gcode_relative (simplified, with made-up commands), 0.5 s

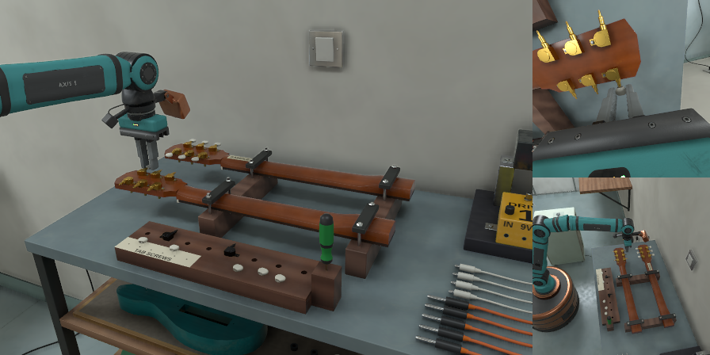R 810 -139 98, 0 -1 -100, 7 100 -1, 18. Base. Camera -72 -845 555, 83 37 -42, 39 -92 -4

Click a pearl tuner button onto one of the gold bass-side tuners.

G91 G1 X-6.4 Y0.9 Z-0.5 A0.0 B-0.2 C2.2 S12.6
M100 (base) 0.3 0.0 0.0
